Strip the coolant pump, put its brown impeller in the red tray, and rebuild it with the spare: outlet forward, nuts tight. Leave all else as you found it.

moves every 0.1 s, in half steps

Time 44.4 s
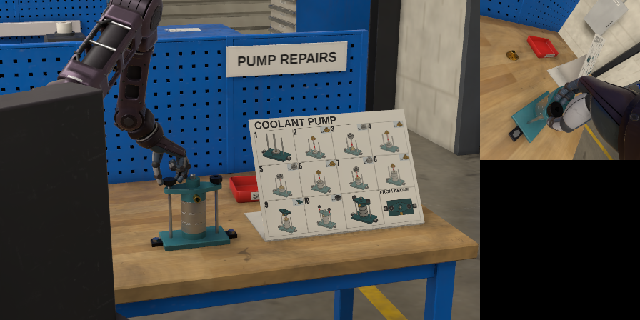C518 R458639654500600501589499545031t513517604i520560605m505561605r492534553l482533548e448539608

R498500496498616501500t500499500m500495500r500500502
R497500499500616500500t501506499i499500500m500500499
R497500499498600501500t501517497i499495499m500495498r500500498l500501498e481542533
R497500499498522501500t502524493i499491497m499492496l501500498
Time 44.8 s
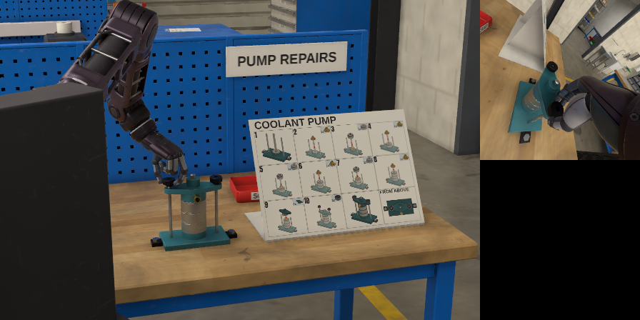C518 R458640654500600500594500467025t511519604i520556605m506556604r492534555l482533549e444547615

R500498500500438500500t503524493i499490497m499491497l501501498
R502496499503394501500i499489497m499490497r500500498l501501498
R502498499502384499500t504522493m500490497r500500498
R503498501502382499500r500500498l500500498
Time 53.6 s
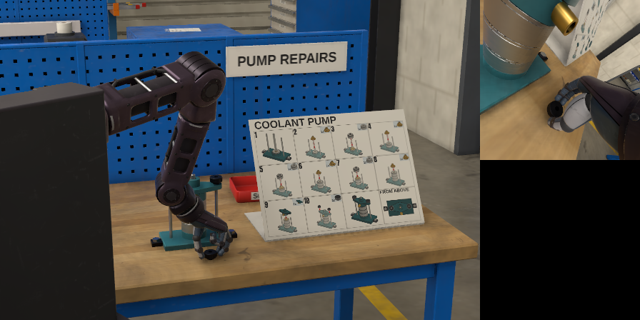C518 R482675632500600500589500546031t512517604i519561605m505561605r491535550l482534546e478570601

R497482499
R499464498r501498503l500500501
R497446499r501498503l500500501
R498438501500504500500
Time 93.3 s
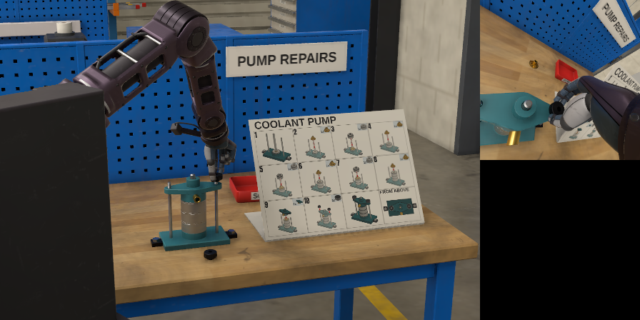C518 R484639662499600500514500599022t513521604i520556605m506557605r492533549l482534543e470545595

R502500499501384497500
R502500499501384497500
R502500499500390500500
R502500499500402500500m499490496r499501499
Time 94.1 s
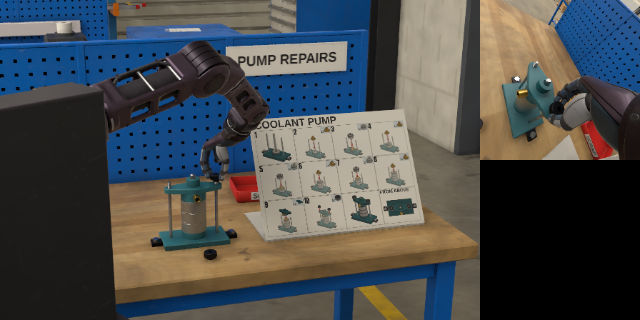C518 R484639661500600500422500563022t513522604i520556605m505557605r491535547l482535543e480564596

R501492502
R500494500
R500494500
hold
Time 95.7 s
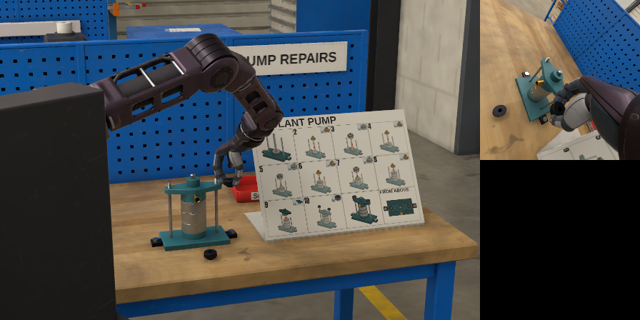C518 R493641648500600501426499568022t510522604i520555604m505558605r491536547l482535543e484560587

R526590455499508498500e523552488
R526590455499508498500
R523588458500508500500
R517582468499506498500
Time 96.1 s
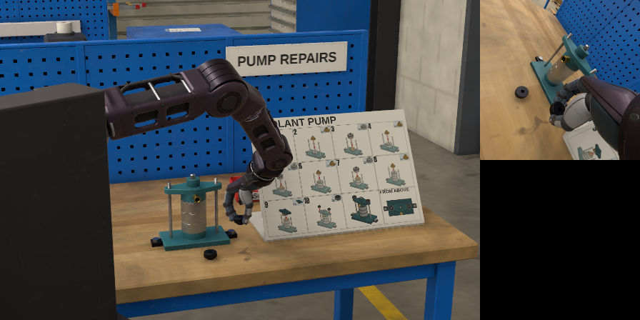C518 R498660639499600501431499572022t511522604i521554604m505557605r491536547l482535543e488571584

R511574478499504498500
R505564488
R502552495
R499536498t503521494
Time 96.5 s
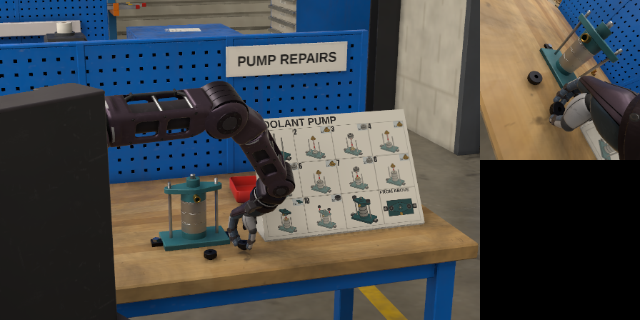C518 R500673637499600500431499573022t511522604i521554604m505557605r491536547l482535543e489582585

R497522499
R496510497e508524485
R496504497e509518482
Re504510491
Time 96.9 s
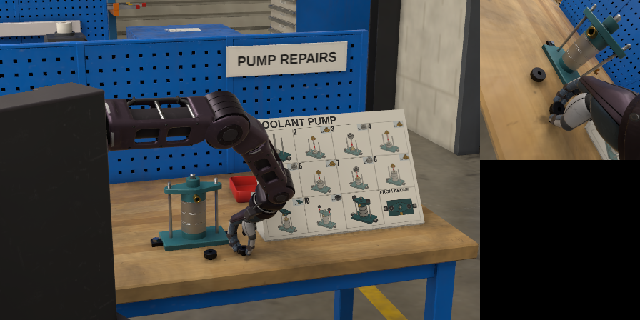C518 R500676637500600500431499573021t512522604i521555604m505557605r491536547l482535543e490586583

hold
hold
hold
Rt502511497i499496499m500493498
Rt499500500i500499500m500499500
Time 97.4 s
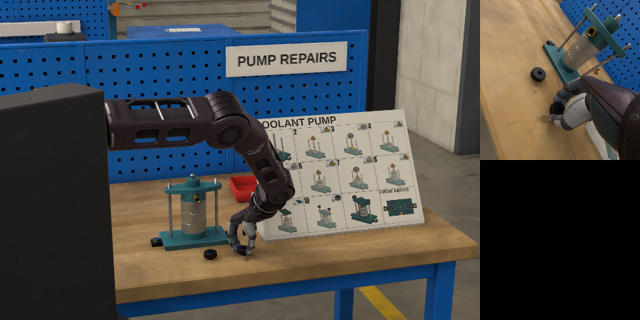C518 R500676637500600500431500573022t512522604i521555604m505557605r491536547l482535543e490586583

Rt500498500i500502500m500502500
Rt500496500i500504500m500504500
hold
hold
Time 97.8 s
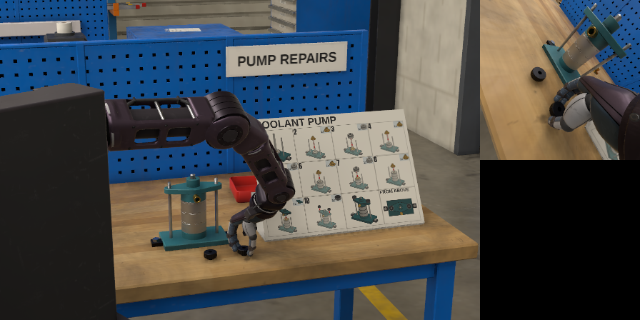C518 R500676637500600500431500573029t512518604i521558604m506561605r491536547l482535543e490586583

Ri500501500r500500501l500499503
R496498500i500502501r500498505
R496492500t500496500i499506501m500504500r500499504l500498505
R497484499l500499503
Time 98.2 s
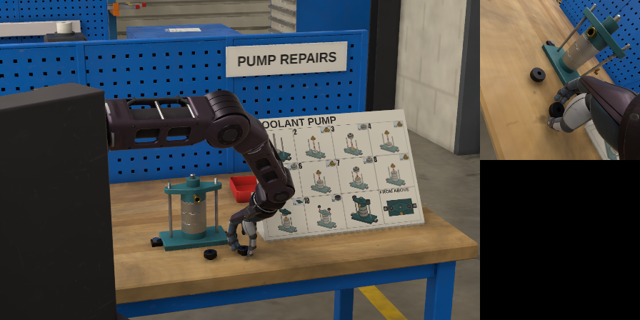C518 R500675637500600500431500573035t512515604i520563605m506563605r491535551l482533547e490586583

R497466499r500500502l500500502
R496446500i500502500l501500501
R492426502500502500500t501489500i500511500m500511500r500500502l501500501
R488412504500504500500t501482500i500518500m500518500r500500502l500500501
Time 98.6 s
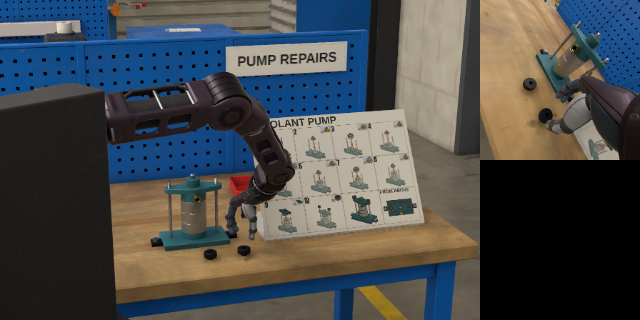C518 R499663637500600500432500573050t512508605i520571606m506571606r492535553l482533548e490577581

R482402509500504500500l500500501
R477400512500504500500t500491500l500500501
R473398514501506502500r500499501
R473400517501506502500
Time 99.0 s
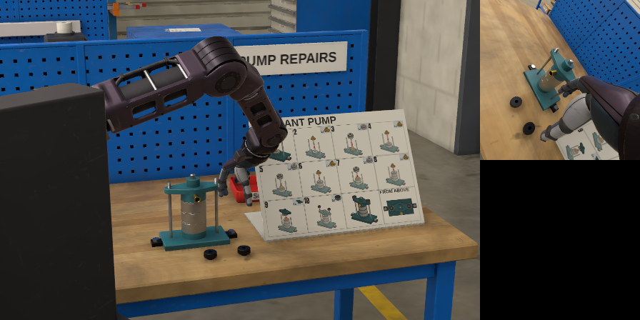C518 R495642640501600500435500576075t513495605i520583606m506583605r492534555l482533549e488560578

R465408523501506502500e480442492
R453420532500508500500e477450503
R441444538500508500500
R430474546501506502500
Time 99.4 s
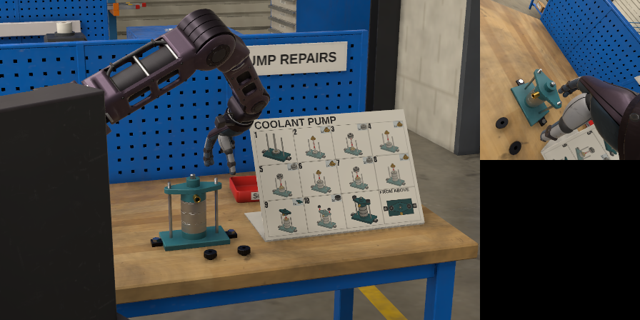C518 R487628646501600500438500579075t513495605i520583606m506583605r492534555l482533549e482548578

R425500551501506502500
R430518548500506500500
R443522537500504500500
R461518525501504502500
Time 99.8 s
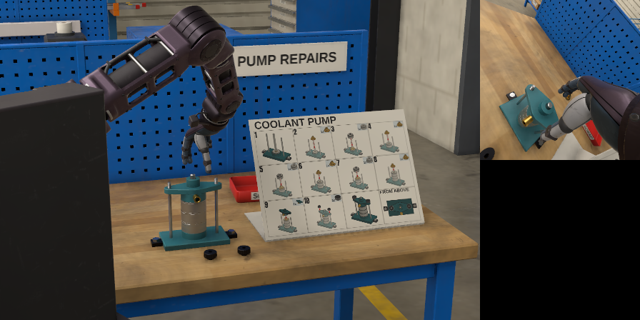C518 R473631657500600500442500581075t513495605i520583606m506583605r492534555l482533549e478547586

R477510512
R488504504
hold
hold
R498500501
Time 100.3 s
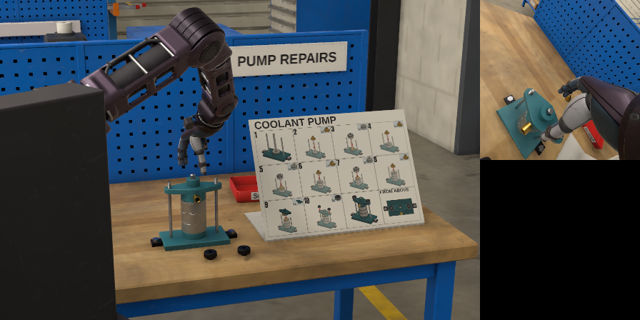C518 R471632658500600500442500582075t513495605i520583606m506583605r492534555l482533549e478548588

hold
hold
hold
R497506499
R497518499
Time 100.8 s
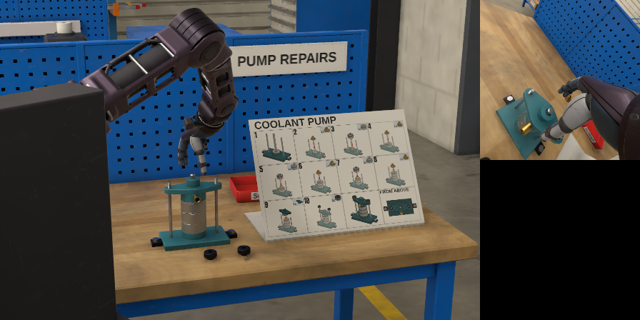C518 R471633658500600500442500582075t513495605i520583606m506583605r492534555l482533549e478549588

R497536499
R497546499
R497546499
R497536499t500504500i500496500m500495500
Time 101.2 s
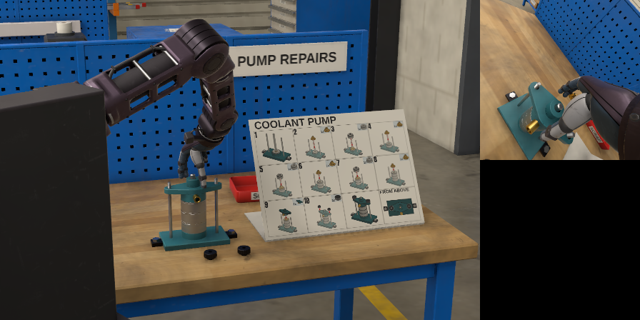C518 R471641658499600500442500582075t513495605i520583606m506583605r492534555l482533549e480554590

R497526499
R496520497t500504500i500496500m500495500
R497510499499500498500t500504500i500496500m500495500
R497504499t500504500i500496500m500495500
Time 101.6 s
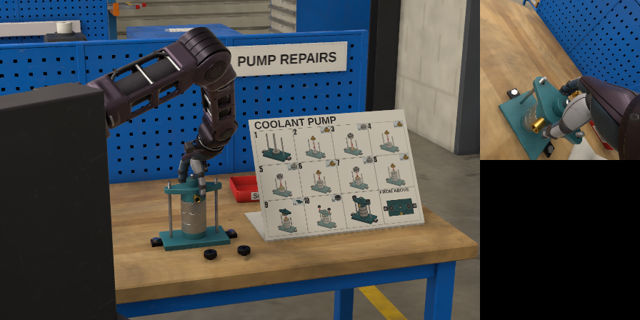C518 R471646658500600500442500582065t513500605i520578606m506578605r492534555l482533549e480557591

Rt500504500i500496500m500495500
Rt500504500i500496500m500495500
Rt500504500i500496500m500495500
Ri500501500m500501500
Rt500505500i500498500m500497499
Rt501520498i499490500m500490498r500501498l501500499
Rt502533493i499482498m499482496r500500497l501500498
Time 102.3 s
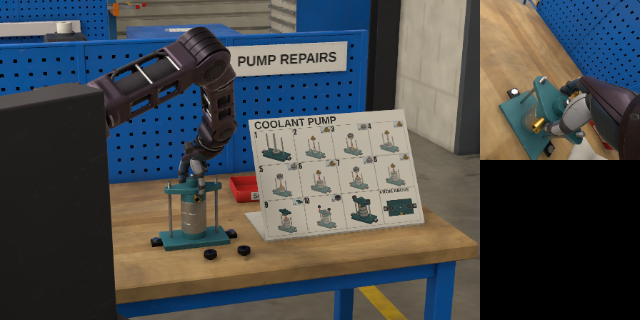C518 R471646658500600500442500582053t513507605i520573606m505572605r492534554l482533548e480557591

Rt502536492i499480498m499480496
Rt502537490i499479497m499479495r500500498l500500498
Rr500500498l500500498
Rt503538490r500500498
Rr500500498l500501498
hold
Rt502538490r500500498l500501498
hold
R499494498
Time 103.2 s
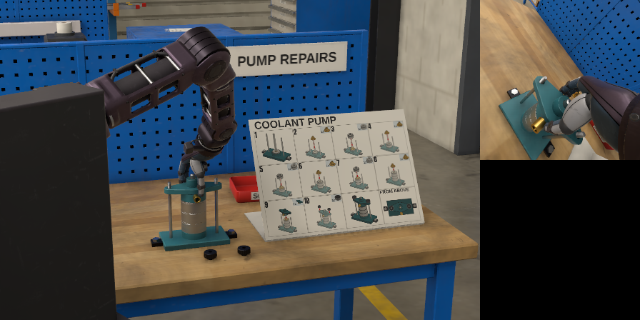C518 R471646658500600500442500582052t513507605i520572605m505571605r492534549l482534544e480557592

R499486498r500501499l500501499
R497472499
R497456499
R496440497
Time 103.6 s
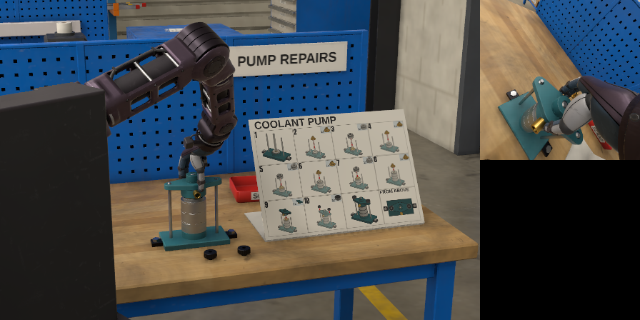C518 R471642658500600500442500582052t513507605i520572605m505571605r492534548l482535543e479554590

R496420497m500480495r500501499
R485418501500502500500
R467436506500508500500
R443458512500518500500
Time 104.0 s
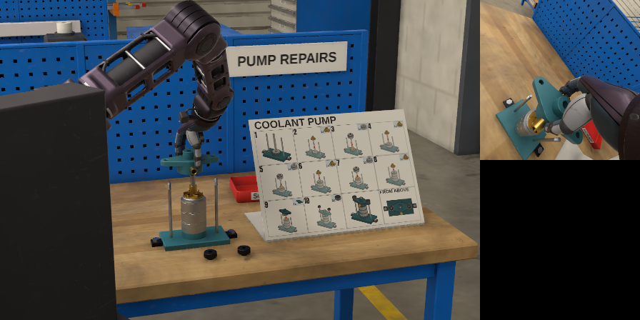C518 R468628659501600500444500583052t512507605i520572605m506571605r492535547l482535543e475544588

R419470518500526500500
R407490520500530500500
R402512520503534501500
R410540518503536501500
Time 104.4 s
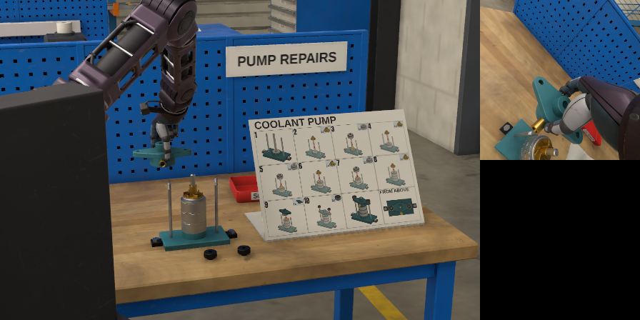C518 R451626663501600500463500593052t512507605i520572605m506571605r492535547l482535543e464536594

R423562516500534500500
R433580515500530500500
R441586513501530502500e477564567
R444590509501530502500e476574565
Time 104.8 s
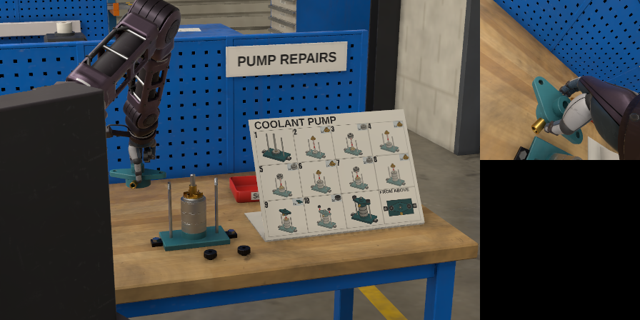C518 R436642667500600499486501599052t512507605i520572605m506571605r492535547l482535543e456544608

R447588510503530501500e475582561
R452586507502528499500
R463580506502524499500t504538490i498480497r499501499
R477570503501514502500
